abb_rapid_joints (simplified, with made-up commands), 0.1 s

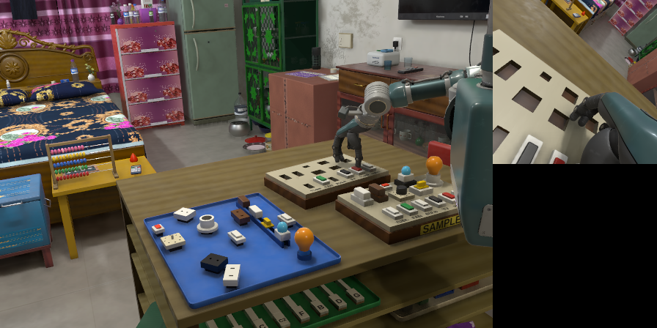R joints 85 113 -97 112 60 -55 54, 336 -566 70, -2 4 -100, 72 -69 -4, 64, tips 12 6 123, 24 85 126, 6 85 125, -10 40 66, -21 39 59. Torso joints 593. Base. Camera 189 749 528, 32 -89 -33, -95 -32 -6
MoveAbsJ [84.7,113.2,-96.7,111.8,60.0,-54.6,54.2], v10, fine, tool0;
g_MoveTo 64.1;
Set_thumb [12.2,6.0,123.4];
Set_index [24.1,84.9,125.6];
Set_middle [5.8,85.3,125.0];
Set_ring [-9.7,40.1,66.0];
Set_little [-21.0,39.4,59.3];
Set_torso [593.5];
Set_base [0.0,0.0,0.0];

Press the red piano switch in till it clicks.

MoveAbsJ [84.6,115.0,-95.1,114.6,57.3,-55.8,55.9], v150, fine, tool0;
g_MoveTo 58.4;
Set_thumb [18.2,11.4,125.2];
Set_index [24.2,84.8,125.6];
Set_middle [5.7,85.5,125.0];
Set_ring [-9.7,40.1,65.5];
Set_little [-21.1,38.6,60.1];
Set_torso [592.0];
